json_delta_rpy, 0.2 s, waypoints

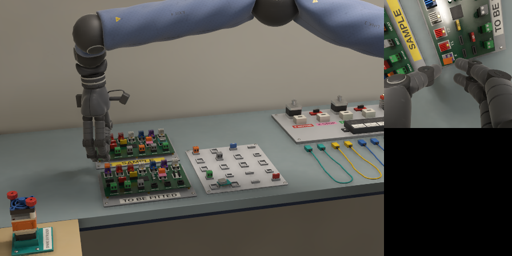R 990 76 80, -5 -2 -100, -39 92 0, 21, tips 0 -23 177, 15 21 179, -15 22 178. Base. Camera 6 1234 774, 48 -78 -39, -85 -52 -1

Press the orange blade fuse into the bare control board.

{"arm": {"position": {"x": 1.4, "y": -0.9, "z": -1.4}, "rotation": {"roll": 1.7, "pitch": -0.8, "yaw": -6.3}, "grip": 0.11, "thumb": {"thumb_x": 0.0, "thumb_y": 2.1, "thumb_z": -0.5}, "index": {"index_x": 0.0, "index_y": -1.3, "index_z": -0.1}, "middle": {"middle_x": 0.0, "middle_y": -1.1, "middle_z": 0.0}}, "base": {"forward": 0.0, "left": -0.1, "turn_left": 0.0}}
